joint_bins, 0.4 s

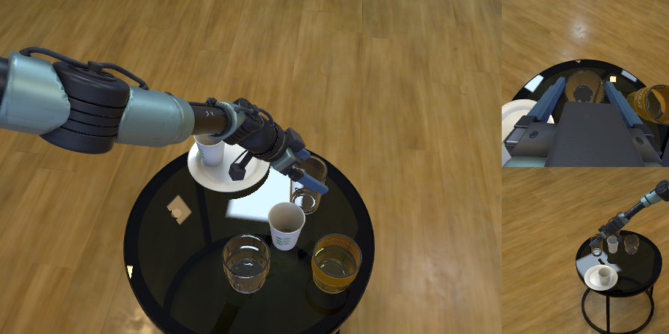R joints 31 61 -122 42 36 -27 83, 655 -112 592, 58 -20 -79, -32 -95 0, 80. Torso joints 522. Camera 228 -499 1336, 36 50 -79, 81 -59 -1

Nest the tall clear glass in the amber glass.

126 127 128 124 131 130 125 255 128
